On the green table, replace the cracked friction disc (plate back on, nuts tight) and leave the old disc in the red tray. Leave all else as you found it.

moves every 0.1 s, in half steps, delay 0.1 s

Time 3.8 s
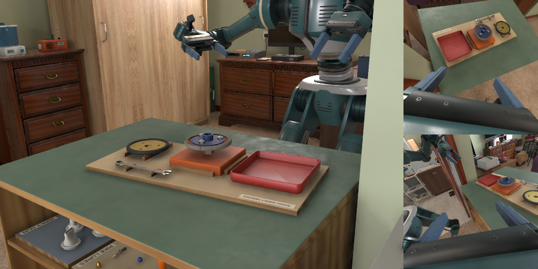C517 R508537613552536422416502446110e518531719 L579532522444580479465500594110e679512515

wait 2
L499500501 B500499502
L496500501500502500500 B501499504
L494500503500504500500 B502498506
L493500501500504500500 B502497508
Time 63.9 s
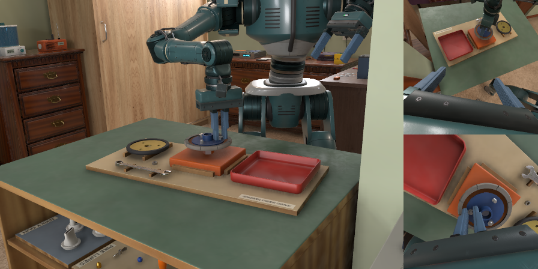C517 R508579503500600500408500462012e468523567 L580532521444580478464501593110e673525551

R500498500499390498500
R500498500499390498500
R500498500497392499500
R500498500498392501500
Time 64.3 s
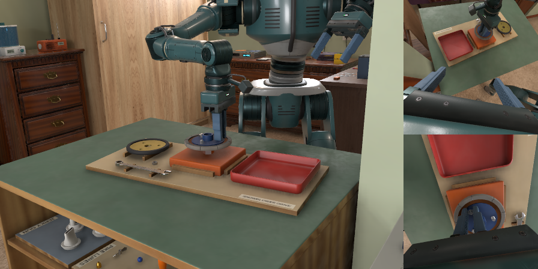C517 R508579503500600500464500407012e467521566 L580532521444580478464501593110e673525551

R500498500498390501500
R502498499500390500500
R502498499500416500500
R502498499500460500500
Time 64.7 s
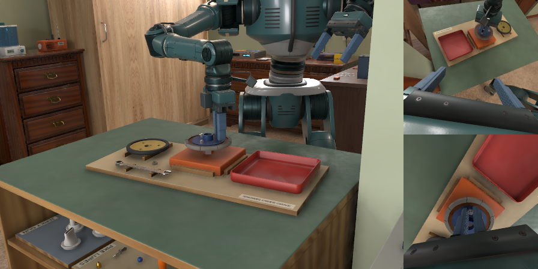C517 R508579503500600500542500409012e466519566 L580532521444580478464501593110e673525551

R500498500500490500500
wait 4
R500496500
hold
hold
R500496500500500500510
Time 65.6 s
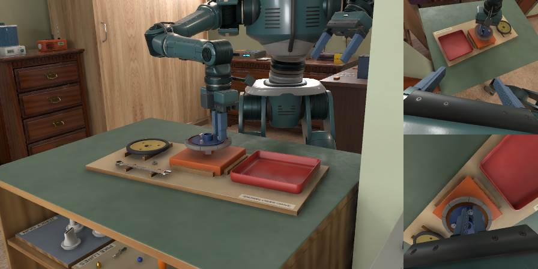C517 R508579503500600500550500414012e466519566 L580532521444580478464500593110e673525551

R500496500500500500506
hold
R500502500500500500500
R500494500500504500500
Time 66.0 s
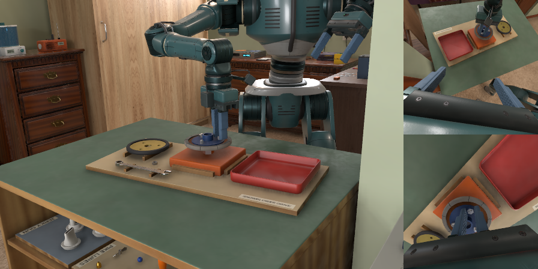C517 R508578503500600500550500414018e466518566 L580532521444580478464501593110e673525551

R501478502500512500500
R500472500500536500500
R500484500500574500500
R500498500500598500500
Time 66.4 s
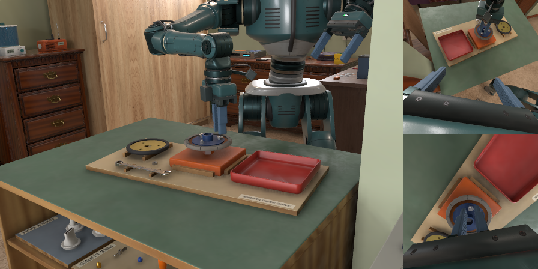C517 R508574503500600500532500405018e466517566 L580532521444580478464501593110e673525551

R500502500502606499500
R500500500502608499500
R500500500500610500500
R500500500501610502500
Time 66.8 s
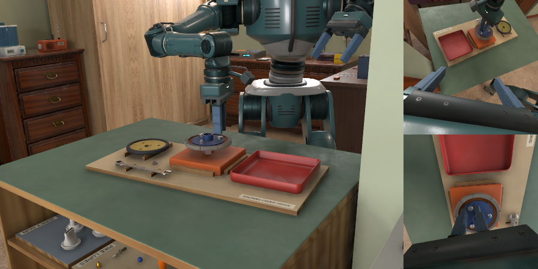C517 R508574503500600500455500411018e466519566 L580532521444580478464500593110e673525551

R500500500500608500500
R500502500500608500500
R498500501502608499500
R500500500502608499500
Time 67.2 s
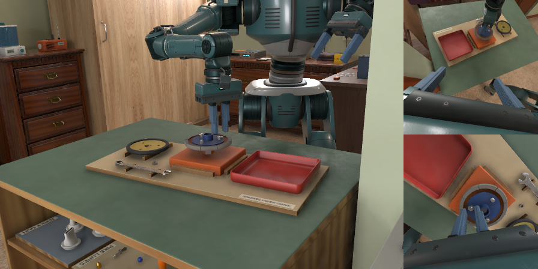C517 R508574503500600500404500471018e467521567 L580532521444580478464501593110e673525551

R500500500501610502500
R501502502501608502500
R500500500500608500500
R500500500502608499500
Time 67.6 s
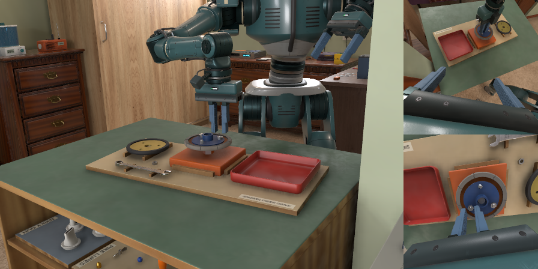C517 R508574503500600500413500549018e468523567 L580532521444580478464501593110e673525551

R500500500502610499500
R500500500501610502500
R500500500501608502500
R500500500500608500500e509520504
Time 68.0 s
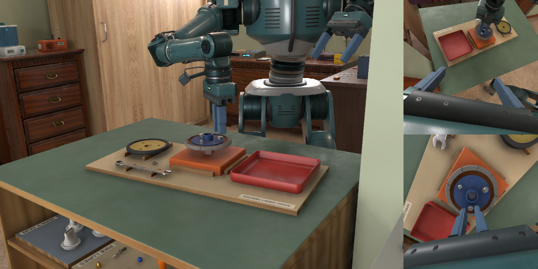C517 R508574503500600500477500597018e469526567 L580532521444580478464501593110e673525551

R500502500502608499500
R501510502502588499500
R498524501500552500500
R500526500500522500500
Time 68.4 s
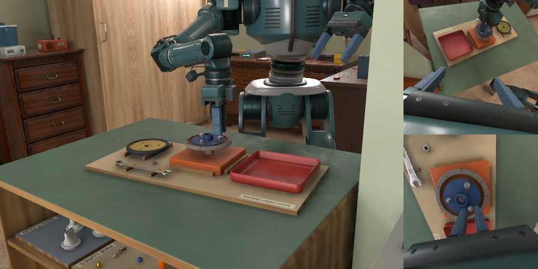C517 R508575503500600500544500590018e470530568 L580532521444580478464501593110e673525551

R500514500501508502500
hold
hold
R500500500500500500489
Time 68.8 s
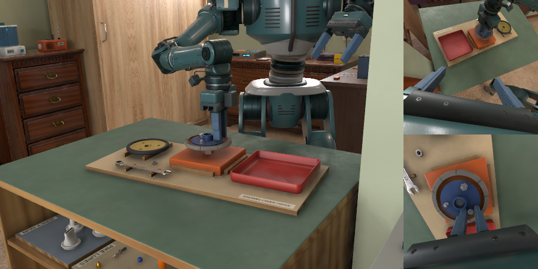C517 R508578503500600500550500587018e471532568 L580532521444580478464501593110e673525551

hold
hold
hold
R500500500499474498500
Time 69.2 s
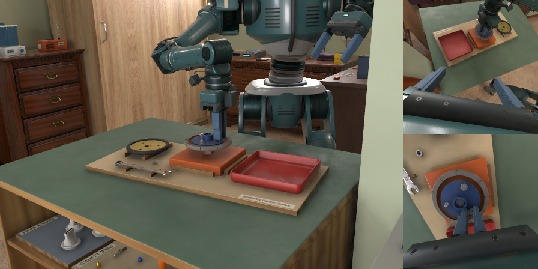C517 R508578503500600500550500587012e471532568 L580532521444580478464501593110e673525551

R500500500499430498500
R500500500500398500500
R500500500500390500500
R500500500498388501500
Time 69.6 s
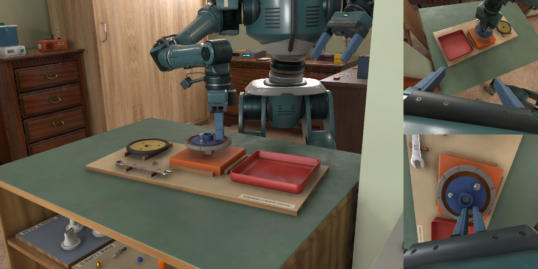C517 R508578503500600500497500600012e470530568 L580532521444580478464501593110e673525551

R501500502497388499500
R501500502499388498500
R501500502500388500500
R501500502500388500500
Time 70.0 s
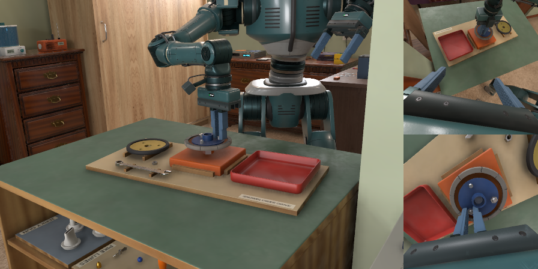C517 R508578503500600500424500565012e469526568 L580532521444580478464500593110e673525551

R501500502500388500500
R500500500500388500500
R500500500499386498500
R500500500499386498500
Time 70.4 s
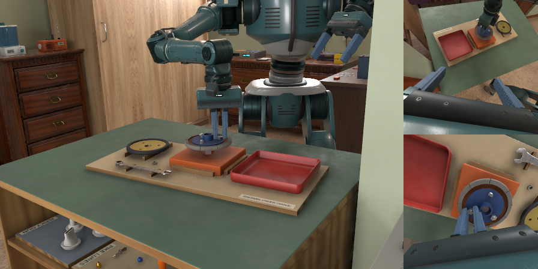C517 R508578503500600500401500487012e468523567 L580532521444580478464501593110e673525551

R500498500498388501500
R500498500498388501500
R500498500500388500500
R500498500500388500500
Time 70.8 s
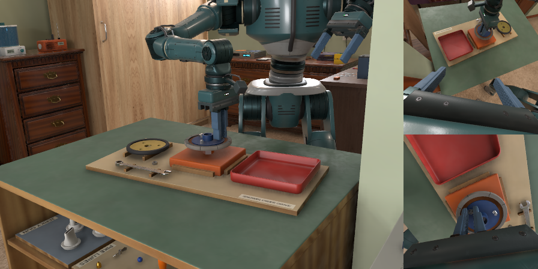C517 R508578503500600500444500417012e467521567 L580532521444580478464500593110e673525551

R500498500499388498500
R500498500499388498500
R500498500500388500500
R500498500498412501500
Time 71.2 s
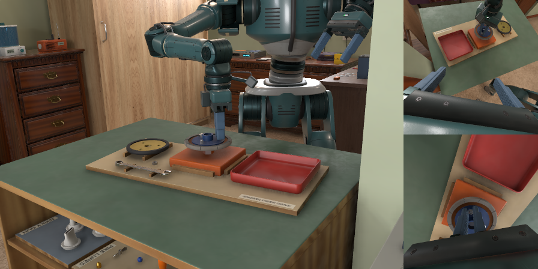C517 R508578503500600500523500403012e466519566 L580532521444580478464501593110e673525551

R500498500498458501500
R500498500500488500500
hold
hold
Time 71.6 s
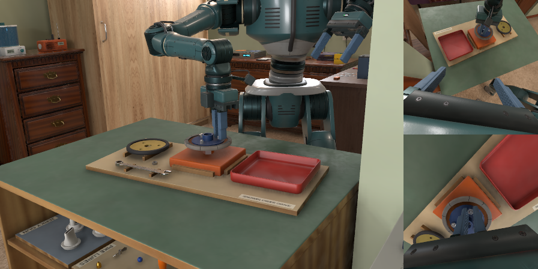C517 R508578503500600500551500414012e466518566 L580532521444580478464501593110e673525551

R500498500500502500510
R500498500500502500506
R500500500
hold
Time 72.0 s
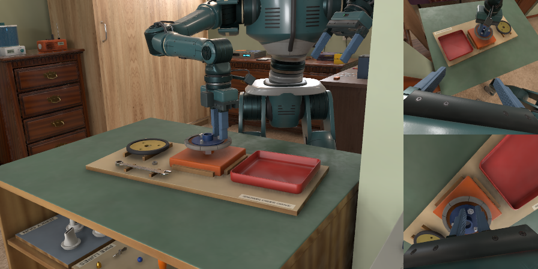C517 R508578503500600500550500414019e466518566 L580532521444580478464501593110e673525551

R500494500500504500500
R500478500500512500500
R500474500500536500500
R500486500500574500500
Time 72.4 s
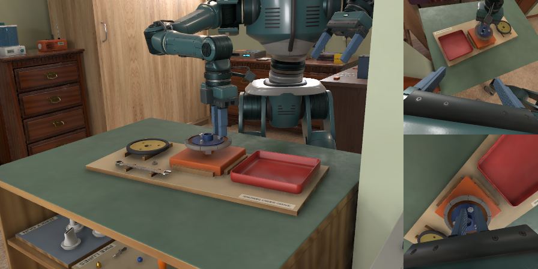C517 R508575503500600500544500410018e466517566 L580532521444580478464501593110e673525551

R500498500500600500500
R501500502502606499500
R501500502502608499500
R500502500500608500500
